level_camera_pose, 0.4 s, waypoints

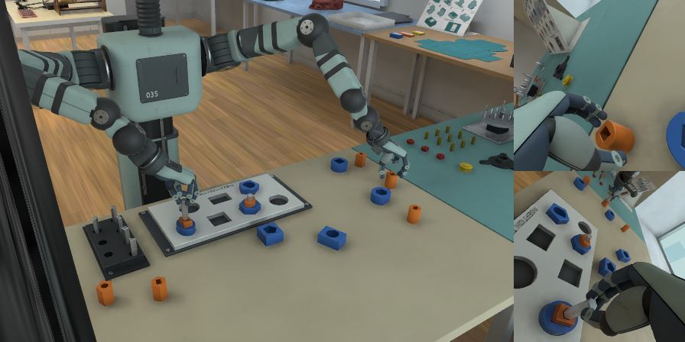R -166 593 924, 3 100 4, 99 -3 14, 7, tips 13 29 104, 20 50 105, 5 48 105, -9 34 50. L 398 657 1173, 0 100 0, -98 0 -19, 43, tips 12 -11 105, 20 -67 106, 5 -67 105, -8 -34 55. Base. Camera 698, 1 49 87, 100 -1 0
R458648481503600504599497514007t500500500i500500500m500500500r500500500 L600664543500600500402500481043t500500500i500500500m500500500r500500500 B500500500

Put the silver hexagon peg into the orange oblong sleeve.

R459650481503600504599497514000t500506499i500496499m500499499 L600664543500600500402500481044r500500499 B500499500
